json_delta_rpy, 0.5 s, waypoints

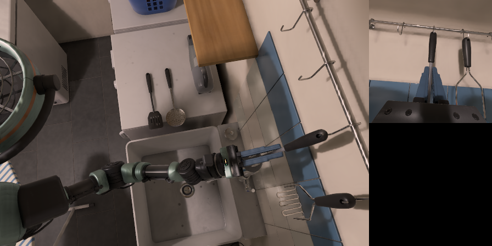R 741 36 664, 88 -1 48, -2 -100 0, 8. Camera 497 -42 1278, 5 30 -95, 98 -18 0

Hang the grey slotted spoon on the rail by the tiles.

{"arm": {"position": {"x": 21.2, "y": -0.9, "z": -5.6}, "rotation": {"roll": -0.1, "pitch": -7.8, "yaw": 0.2}, "grip": 0.00}}
